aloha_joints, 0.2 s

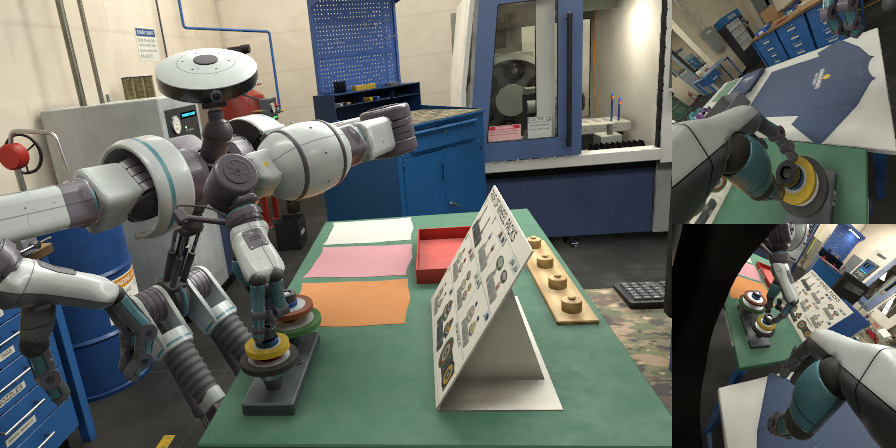R joints -11 94 54 80 127 -92 -74, 582 -656 224, 0 -1 -100, 32 95 -1, 58, tips 21 18 154, 30 97 155, 6 97 155. L joints 129 -4 -91 101 61 -82 85, 574 -356 148, -1 0 -100, -92 40 1, 9, tips 2 -36 153, 42 -74 155, 9 -56 87. Torso joints 384. Base. Camera 1184 -946 546, -57 77 -28, 82 57 -11
[2.253, -0.063, -1.595, 1.764, 1.065, -1.427, 1.483, 0.07, 0.002, -0.036, 0.153, 0.042, -0.074, 0.155, 0.009, -0.056, 0.087, -0.200, 1.643, 0.937, 1.402, 2.214, -1.610, -1.286, 0.49, 0.021, 0.018, 0.154, 0.030, 0.097, 0.155, 0.006, 0.097, 0.155, 0.384, 0.000, 0.000, 0.000]

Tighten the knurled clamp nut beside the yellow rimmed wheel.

[2.252, -0.062, -1.596, 1.765, 1.063, -1.425, 1.483, 0.12, 0.002, -0.031, 0.153, 0.042, -0.079, 0.155, 0.009, -0.056, 0.086, -0.199, 1.643, 0.938, 1.402, 2.214, -1.610, -1.286, 0.49, 0.022, 0.018, 0.154, 0.030, 0.097, 0.155, 0.006, 0.097, 0.155, 0.384, 0.000, 0.000, 0.000]
